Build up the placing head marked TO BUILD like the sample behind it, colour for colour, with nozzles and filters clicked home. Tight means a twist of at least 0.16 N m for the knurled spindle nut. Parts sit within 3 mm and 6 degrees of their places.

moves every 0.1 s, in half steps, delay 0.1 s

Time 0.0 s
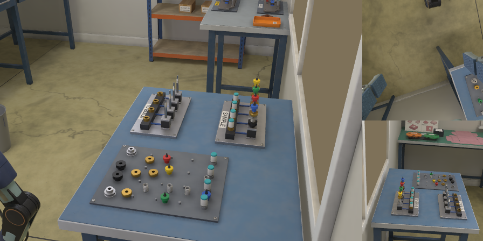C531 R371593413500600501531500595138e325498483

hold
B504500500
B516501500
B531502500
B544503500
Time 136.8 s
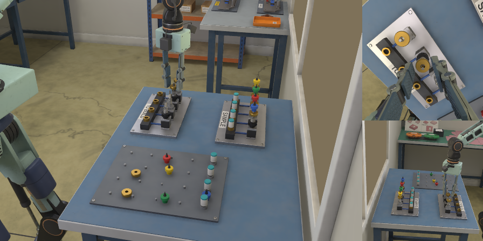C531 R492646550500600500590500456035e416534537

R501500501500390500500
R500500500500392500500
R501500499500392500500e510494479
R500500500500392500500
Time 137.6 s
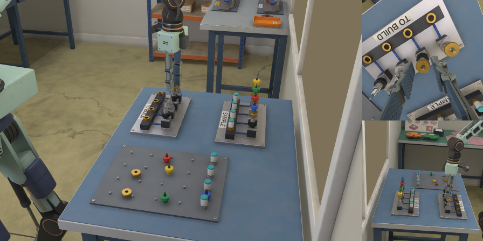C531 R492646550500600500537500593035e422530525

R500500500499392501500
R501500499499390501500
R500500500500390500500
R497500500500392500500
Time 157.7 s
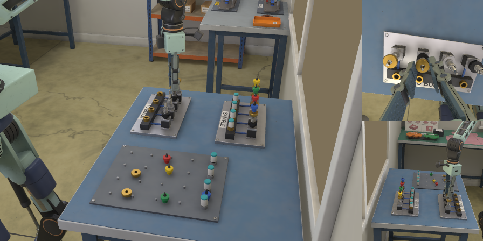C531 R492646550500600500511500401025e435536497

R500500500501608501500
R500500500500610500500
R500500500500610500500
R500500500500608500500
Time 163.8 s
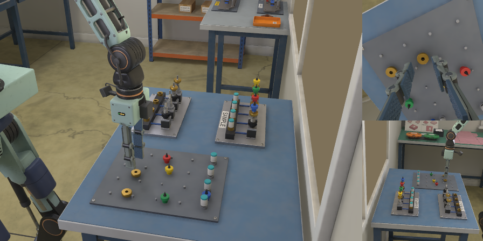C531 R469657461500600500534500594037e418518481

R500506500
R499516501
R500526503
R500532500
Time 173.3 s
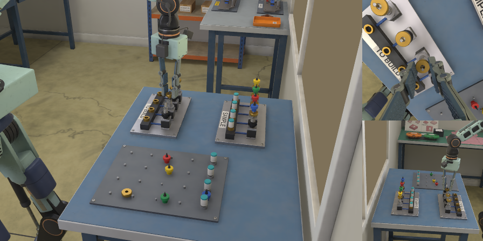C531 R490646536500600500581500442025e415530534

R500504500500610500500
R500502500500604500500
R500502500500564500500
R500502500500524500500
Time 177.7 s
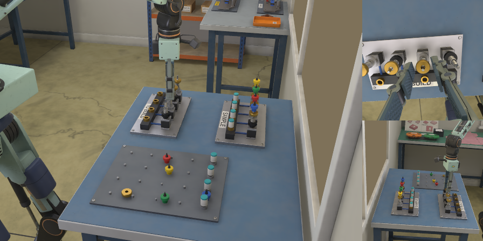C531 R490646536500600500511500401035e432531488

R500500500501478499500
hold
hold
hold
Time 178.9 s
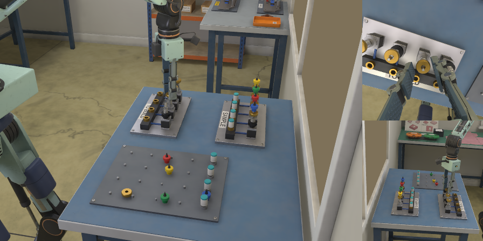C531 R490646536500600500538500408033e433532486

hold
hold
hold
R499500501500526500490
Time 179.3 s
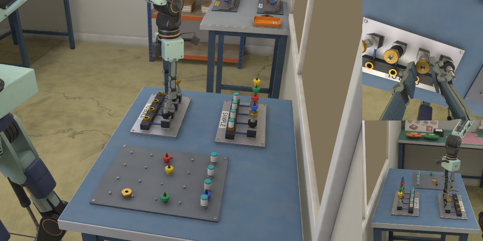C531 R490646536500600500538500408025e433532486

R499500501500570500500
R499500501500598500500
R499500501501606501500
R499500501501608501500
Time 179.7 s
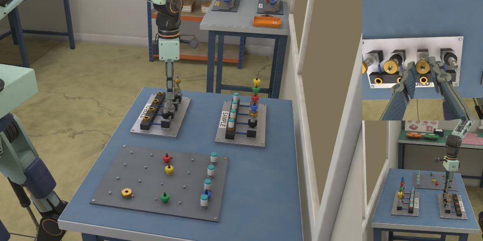C531 R490646536500600500494500400025e431530489

R499500501501608501500
R499500501500610500500
R499500501500610500500
R500500503501608501500
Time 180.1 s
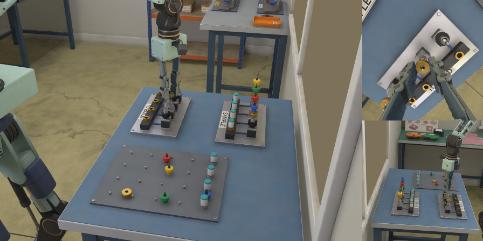C531 R490646536500600500423500437025e428527496

R500500503501608501500
R500500503500610500500
R500500503500610500500
R500500503500608500500
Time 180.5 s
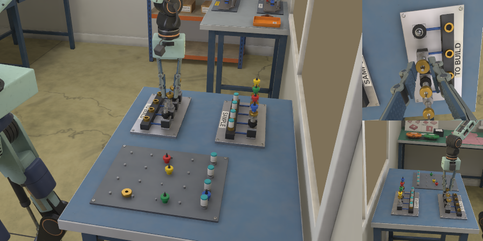C531 R490646535500600500400500504025e426526503

R500500503500608500500e485496538
R500500503501610499500
R501500501501608499500
R501500501501608501500
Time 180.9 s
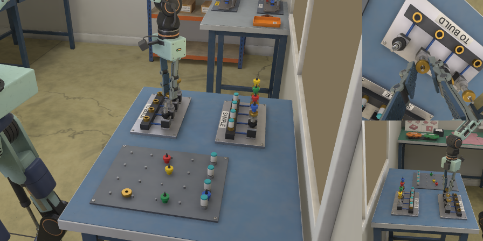C531 R489646536500600499444501583025e423525511

R501500501500608500500
R501500501501610499500
R501500501501608499500
R500500500501606499500
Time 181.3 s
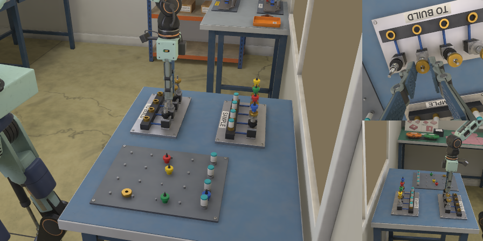C531 R489646536500600500524501597025e421525518

R500500500501608499500
R500500500501610499500
R500500500501610499500
R500500500501608499500
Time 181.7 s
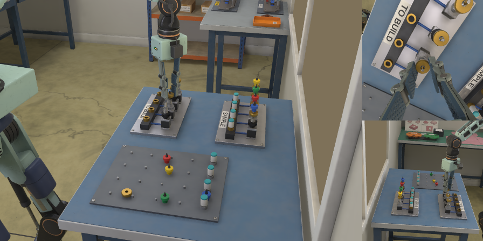C531 R489646536499600500582501558025e419526524

R500500500500608500500
R499500499499608499500e486514540
R499500499499608499500
R499500499500608500500
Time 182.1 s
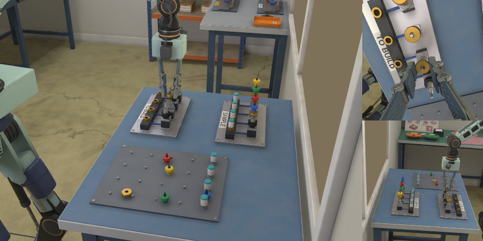C531 R490646536500600500595501469025e416529532

R499500499500610500500
R499500499500608500500
R499500499500608500500
R497500500500584500500
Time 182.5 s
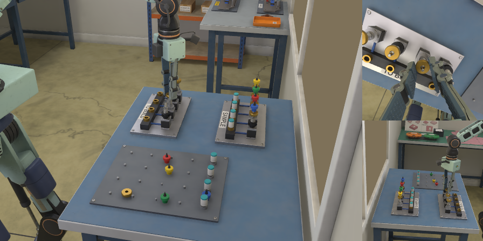C531 R490647536500600501541501409025e414532538

R497500500500540500500
hold
hold
R497500500500500500510
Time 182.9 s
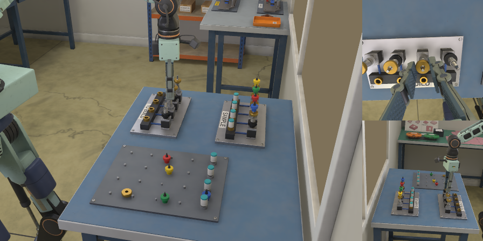C531 R490647536500600500504500400025e413534542

hold
hold
R501500499500498500500
R501500499500490500500
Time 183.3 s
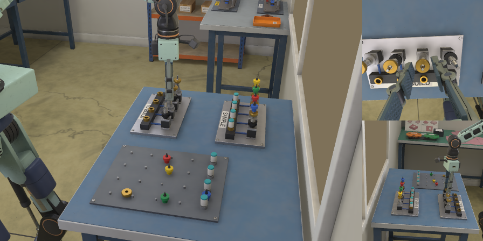C531 R489647536500600500503500400035e413534542

R500500500500452500500
R500500500499412501500
R500500500499394501500
R501500501500392500500e508486474
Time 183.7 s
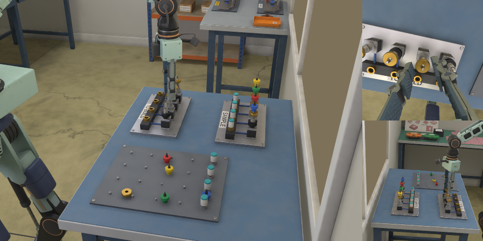C531 R489647536500600500538500407035e414532539

R501498501500392500500
R500500500500392500500
R501500499500392500500
R499500499500392500500
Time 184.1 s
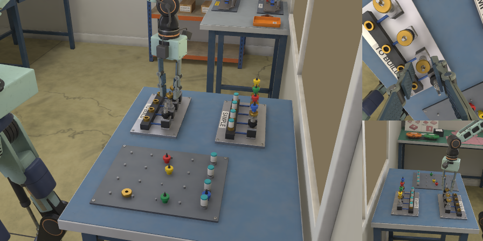C531 R490647536500600500594500465035e416529533

R500500500500390500500
R500500500500392500500
R500500500500392500500
R500498500500392500500
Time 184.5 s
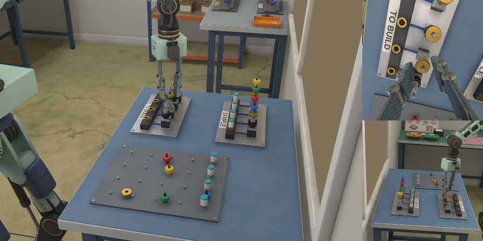C531 R490647536500600500589500545035e418526525

R500500500500392500500
R500500500499392501500
R500500500499392501500
R500500500500394500500
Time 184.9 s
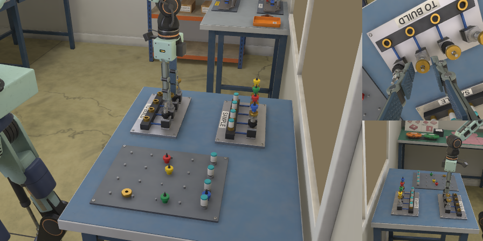C531 R490647536500600500526500596035e421525518

R500500500500392500500
R500500500500390500500
R500500500500392500500
R500500500500392500500e510502476
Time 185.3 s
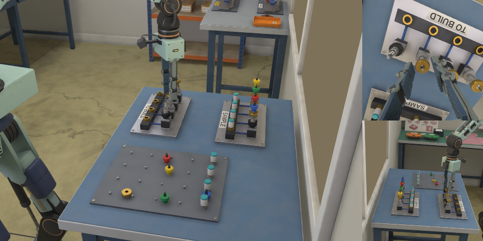C531 R490646536500600500447500585035e423525510

R499500501500392500500
R499500501500392500500
R500500500500392500500
R500500500500392500500
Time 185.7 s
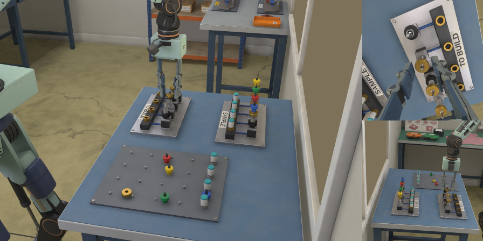C531 R489646536500600500402500519035e425525504

R500502500499390499500
R500502500499390499500
R500500500500392500500
R500500500500394500500
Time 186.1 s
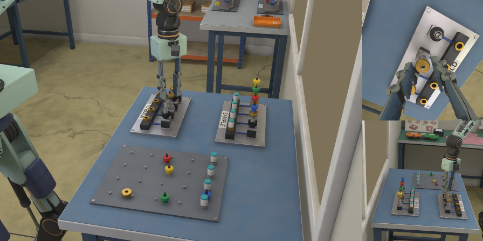C531 R489647536500600500414500448035e428527497

R500500500500392500500
R500500500500392500500
R500500500500392500500
R500500500500400500500
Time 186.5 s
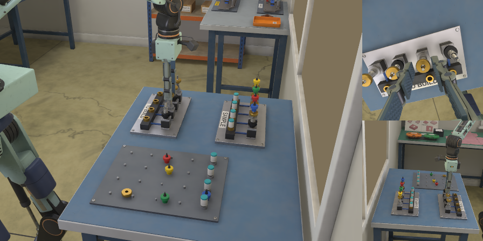C531 R489647536500600500490500400035e431530490

R500500500500438500500
R501500501500478500500
R500500500
hold
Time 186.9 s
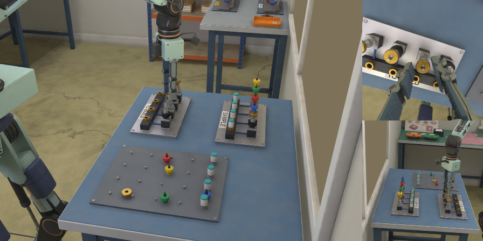C531 R490646536500600500538500408035e433533486

R500500500500502500484
hold
R500500500
hold
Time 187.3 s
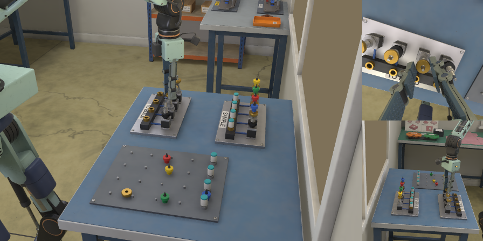C531 R490647536500600500538500407026e433533486

hold
hold
R499500501500506500500
R499500501500546500490
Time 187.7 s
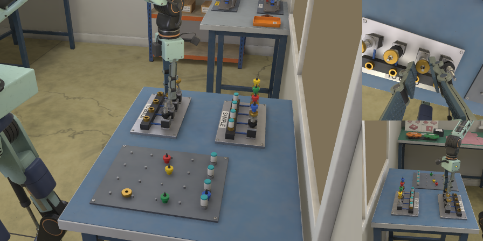C531 R490647536500600500537500407025e433533486

R499500501500588500500
R499500501500604500500
R499500501500608500500
R499500501500608500500
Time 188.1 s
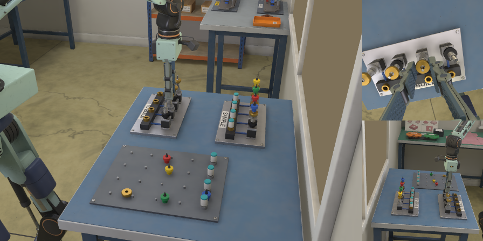C531 R490647536500600500474500403025e431530490

R499500501500608500500
R499500501503608500500
R499500501501608499500
R500500503500608500500
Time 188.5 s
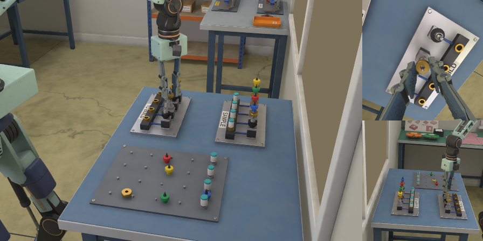C531 R490647536500600500411500454025e428527497

R500500503500608500500
R500500503501608499500
R500500503501610499500e485494538
R500500503500608500500
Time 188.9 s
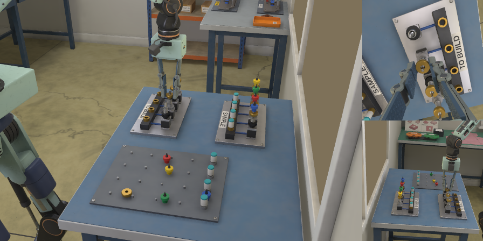C531 R489647536500600500406500534025e426526504

R500500503500608500500
R501500501501608499500
R501500501501610499500
R501500501500608500500
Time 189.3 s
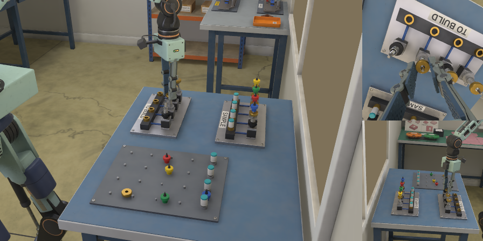C531 R489647536500600500453500588025e423525512

R501500501500608500500
R501500501501608499500
R500500500501608499500
R500500500501610499500
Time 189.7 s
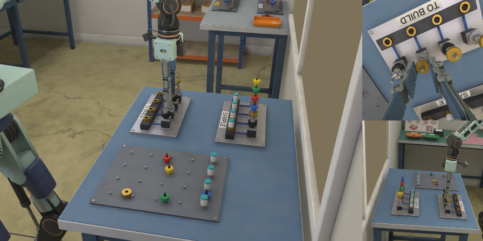C531 R489647536500600500542501591025e421525519

R500500500501608499500
R500500500501610499500
R500500500501610499500
R500500500501610499500
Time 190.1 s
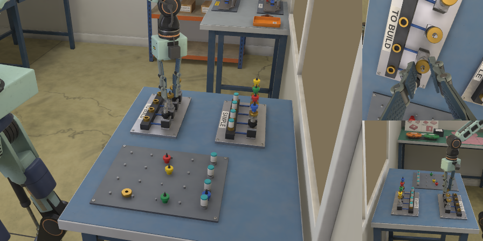C531 R490647536499600500595501530025e418527525

R500500500501608499500e486512540
R499500499499608499500
R499500499499610499500
R499500499500608500500
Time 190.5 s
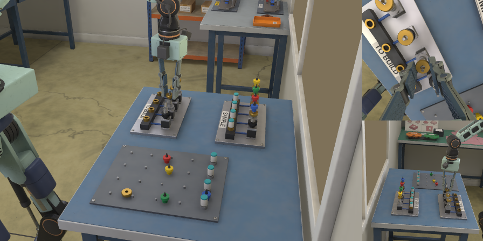C531 R490647536500600500591501459025e416530533

R499500499500608500500
R499500499500608500500
R499500499500600500500
R497500500500562500500
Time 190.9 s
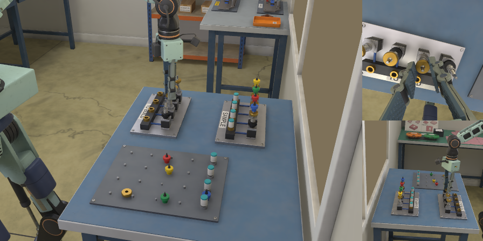C531 R490647536500600501522501402025e414533540

hold
hold
R497500500499500501500
hold
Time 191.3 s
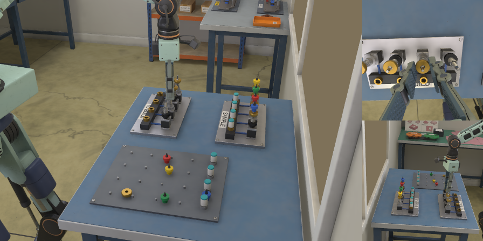C531 R490647536500600500504500400025e413534542

hold
R497500500500498500510
hold
R500500500
hold
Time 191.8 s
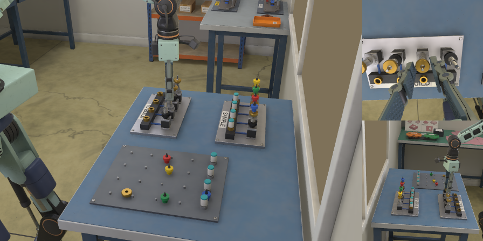C531 R489647536500600501504501400030e413534542

R501500499500492500500
R500500500500454500500
R500500500499414501500
R500500500499394501500
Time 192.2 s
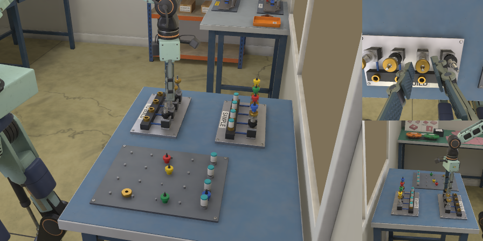C531 R489647536500600500518500402035e413533541

R500500500500392500500
R500498500500390500500
R500500500500390500500
R501500501500392500500
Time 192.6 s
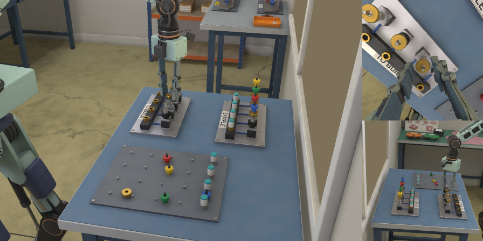C531 R489647536500600500584500446035e416530534

R500500500500392500500
R500500500500392500500
R500500500500392500500
R500500500500392500500e510494473
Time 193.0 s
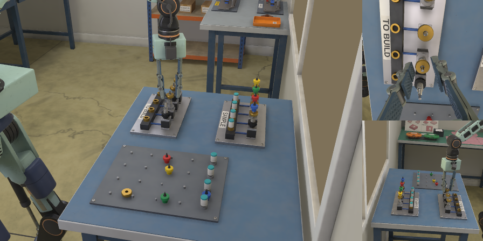C531 R490647536500600500597500526035e418527527

R500500500500390500500
R500500500500392500500
R500500500499392501500
R500500500499392501500
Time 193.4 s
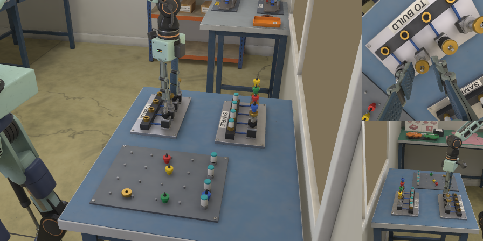C531 R490647536500600500546500589035e420526520

R500500500500392500500
R500500500500392500500
R500500500500392500500
R500500500500392500500
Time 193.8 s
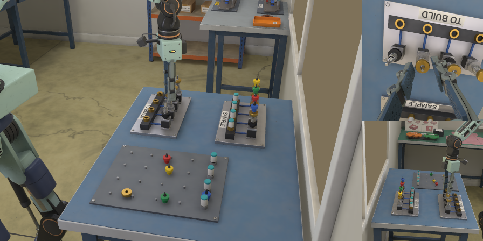C531 R490647536500600500476500597035e423525513

R499500499500392500500
R500500500500390500500
R500500500500392500500
R500500500500392500500
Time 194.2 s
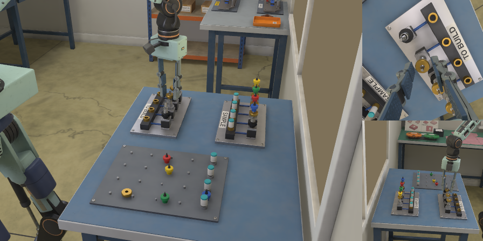C531 R490647536500600500407500538035e425525505

R499500501500392500500
R500500500499392499500
R500500500499390499500e510508476
R500500500500392500500
